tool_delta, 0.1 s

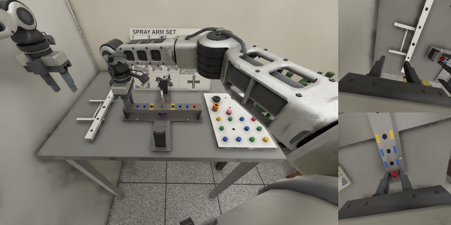R -164 359 390, -1 100 0, -1 0 -100, 28. L -375 270 378, 0 100 0, 100 0 -1, 52. Base. Head -20 46. Camera 418, 0 72 69, 100 0 0

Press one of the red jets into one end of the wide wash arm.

R500500499500500500500 L500500500 B500500500
